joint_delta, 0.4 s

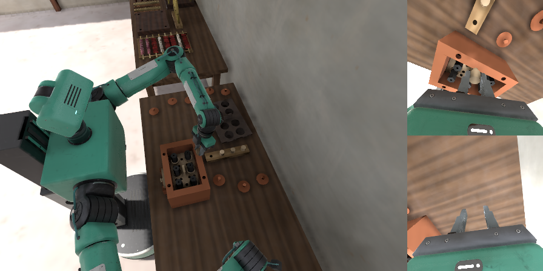R joints 125 78 -122 106 -83 90 -143, 504 -489 926, 0 1 -100, -18 -98 -1, 40. L joints 103 19 -96 102 116 -83 101, 470 -23 947, -23 -9 -97, 34 -94 0, 24. Torso joints 525. Base. Camera 373 -503 1788, 13 55 -83, 97 -24 0

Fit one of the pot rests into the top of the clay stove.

R501500501500501501500500 L518411527550522518529489 T499 B500500500
